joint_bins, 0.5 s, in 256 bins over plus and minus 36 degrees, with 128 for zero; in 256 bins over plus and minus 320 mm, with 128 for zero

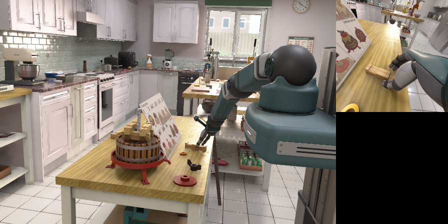R joints 76 98 32 4 44, 287 -753 38, 47 -16 -87, -33 -94 0, 44, tips 15 18 124, 21 76 125, 4 77 125. Torso joints 811. Base. Camera 250 792 531, 13 -97 -21, -99 -15 4

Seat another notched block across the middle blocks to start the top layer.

128 135 118 131 128 117 128 128 128 128 128 128 128 128 128 128 128 128 128
